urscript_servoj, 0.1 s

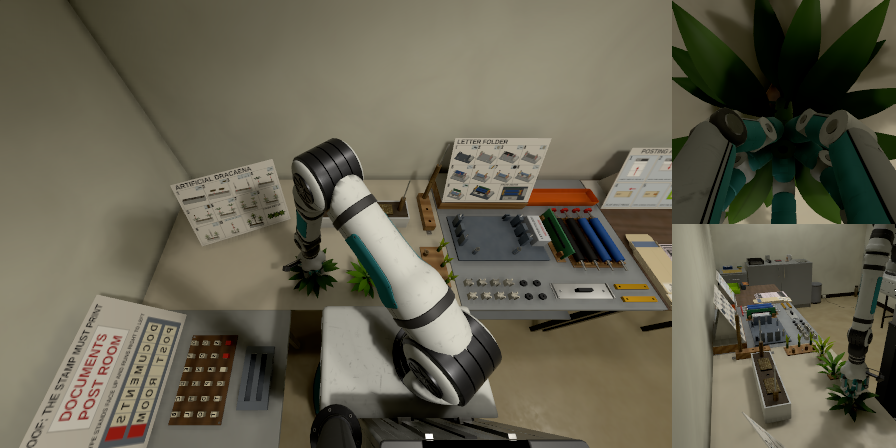R joints -38 60 108 0 12 61, 414 278 86, 0 0 -100, 92 -40 0, 11, tips 0 -14 146, 13 -4 146, 8 10 146, -8 11 146, -14 -4 146. Torso joints 866. Base. Head 0 57. Camera 12 189 1048, 54 0 -84, 0 -100 0
servoj([-0.6633, 1.0478, 1.8839, 0.0086, 0.2062, 1.0686])
rq_move(236)
set_thumb([0.000, -0.014, 0.146])
set_index([0.013, -0.004, 0.146])
set_middle([0.008, 0.010, 0.146])
set_ring([-0.008, 0.011, 0.146])
set_little([-0.014, -0.004, 0.146])
set_torso([0.866])
set_base([0.000, 0.000, 0.0000])
set_head([-0.0008, 1.0004])

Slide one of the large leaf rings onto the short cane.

servoj([-0.6625, 1.0006, 1.9129, 0.0084, 0.2244, 1.0682])
rq_move(255)
set_thumb([0.000, -0.005, 0.141])
set_index([0.001, 0.000, 0.138])
set_middle([0.000, 0.000, 0.138])
set_ring([0.000, 0.000, 0.138])
set_little([-0.002, -0.001, 0.139])
set_base([0.000, 0.000, 0.0005])
